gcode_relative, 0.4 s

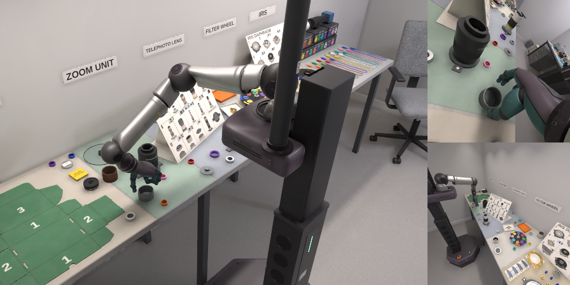R 417 274 59, 0 0 -100, -18 -98 0, 72, tips 15 3 124, 24 90 126, 7 90 126, -10 40 66, -22 39 60. Base. Camera -536 944 1056, 55 -61 -57, -72 -69 3

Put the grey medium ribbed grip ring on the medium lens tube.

G91 G1 X-0.3 Y-1.9 Z0.1 A0.0 B0.0 C0.0 S71.6
